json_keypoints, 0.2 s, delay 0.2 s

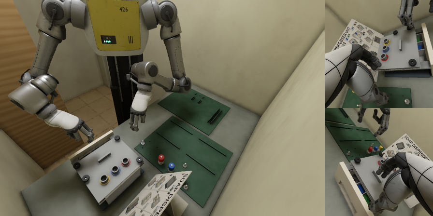R 481 -185 211, 3 6 -100, 40 92 6, 70, tips 12 9 134, 26 95 136, 6 95 136, -10 44 71. L 443 60 232, -1 0 -100, -93 38 1, 69, tips 12 -9 134, 25 -95 136, 7 -95 136, -11 -43 71. Base. Camera 923 49 752, -72 18 -67, 19 98 6
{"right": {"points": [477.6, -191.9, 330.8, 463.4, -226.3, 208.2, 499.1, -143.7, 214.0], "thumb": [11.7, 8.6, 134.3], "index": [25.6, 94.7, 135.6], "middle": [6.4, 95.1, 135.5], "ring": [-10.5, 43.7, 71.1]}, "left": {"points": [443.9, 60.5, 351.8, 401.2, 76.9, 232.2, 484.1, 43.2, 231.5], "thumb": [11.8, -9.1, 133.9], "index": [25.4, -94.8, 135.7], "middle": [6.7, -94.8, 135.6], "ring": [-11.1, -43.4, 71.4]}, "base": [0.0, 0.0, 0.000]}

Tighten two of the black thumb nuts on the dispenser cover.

{"right": {"points": [520.2, -217.9, 332.4, 526.2, -240.9, 211.0, 511.5, -182.8, 214.1], "thumb": [13.7, 23.8, 134.3], "index": [25.7, 77.6, 135.7], "middle": [6.4, 78.0, 135.6], "ring": [-10.7, 43.2, 71.8]}, "left": {"points": [444.1, -41.0, 300.7, 414.7, -43.8, 180.6, 473.6, -38.1, 180.7], "thumb": [14.3, -24.4, 134.9], "index": [25.4, -77.4, 135.7], "middle": [6.7, -79.4, 135.7], "ring": [-11.1, -43.3, 70.8]}, "base": [-0.1, 0.1, 0.000]}
